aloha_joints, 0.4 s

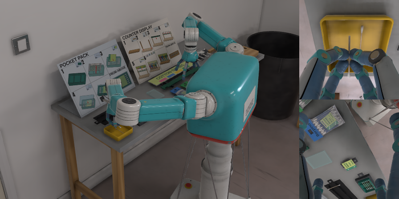R joints 102 46 -52 135 119 -97 25, 242 -110 990, 0 0 -100, 0 100 0, 126, tips 0 -73 123, 72 0 123, 0 72 123, -72 0 123. L joints 89 79 -83 113 -81 79 -8, 438 317 860, 0 -1 -100, 50 -87 1, 6, tips 0 10 123, 9 0 122, 0 -10 122, -10 0 122. Torso joints 326. Base. Camera -425 1617 2000, 39 -75 -54, -89 -46 0
[1.552, 1.370, -1.448, 1.970, -1.414, 1.377, -0.144, 0.05, 0.000, 0.010, 0.123, 0.009, 0.000, 0.122, 0.000, -0.010, 0.122, -0.010, 0.000, 0.122, 1.784, 0.805, -0.909, 2.361, 2.075, -1.692, 0.445, 1.00, 0.000, -0.073, 0.123, 0.072, 0.000, 0.123, 0.000, 0.072, 0.123, -0.072, 0.000, 0.123, 0.326, 0.000, 0.000, 0.000]

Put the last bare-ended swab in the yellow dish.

[1.536, 1.365, -1.454, 1.971, -1.430, 1.364, -0.140, 0.04, 0.000, 0.009, 0.123, 0.008, 0.000, 0.122, 0.000, -0.009, 0.122, -0.009, 0.000, 0.122, 1.784, 0.805, -0.910, 2.360, 2.075, -1.692, 0.445, 1.00, 0.000, -0.073, 0.123, 0.072, 0.000, 0.123, 0.000, 0.072, 0.123, -0.072, 0.000, 0.123, 0.326, 0.000, 0.000, 0.000]
